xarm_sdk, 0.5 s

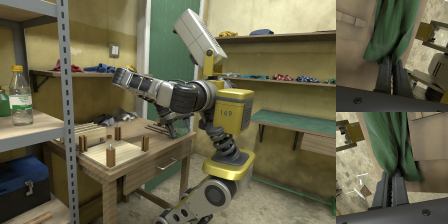R 264 -226 822, -42 13 -90, 90 -3 -43, 4. L 263 -54 823, -42 -13 -90, -90 -5 43, 5. Base. Camera -298 791 1182, 57 -79 -22, -80 -59 6
right.set_servo_cartesian([263.9, -226.3, 821.6, -154.5, -5.8, 85.1])
right.set_gripper_position(30)
left.set_servo_cartesian([262.9, -54.0, 822.7, 154.3, -5.6, -84.2])
left.set_gripper_position(37)
base.move(0.0, 0.0, 0.0)

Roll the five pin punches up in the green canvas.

right.set_servo_cartesian([263.9, -226.2, 821.6, -154.7, -5.6, 85.0])
right.set_gripper_position(138)
left.set_servo_cartesian([263.5, -54.5, 822.1, 154.3, -5.6, -84.2])
left.set_gripper_position(137)
